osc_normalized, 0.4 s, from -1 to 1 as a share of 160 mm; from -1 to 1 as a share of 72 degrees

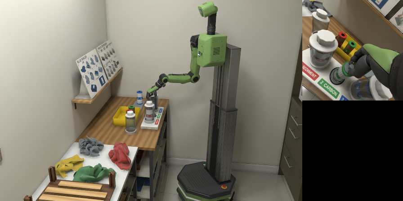R 444 -254 174, 0 0 -100, 96 -29 0, 13, tips 14 31 124, 23 60 125, 5 59 125, -10 43 56. Base. Camera 1222 2078 1141, -29 -88 -37, -95 32 -1

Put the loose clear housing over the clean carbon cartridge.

[0.219, 0.155, 0.319, -0.001, -0.002, 0.038, -0.22, -0.002, -0.150, 0.000, 0.004, 0.160, 0.000, 0.000, 0.163, 0.000, 0.000, -0.014, 0.040, 0.000, 0.000, 0.000]
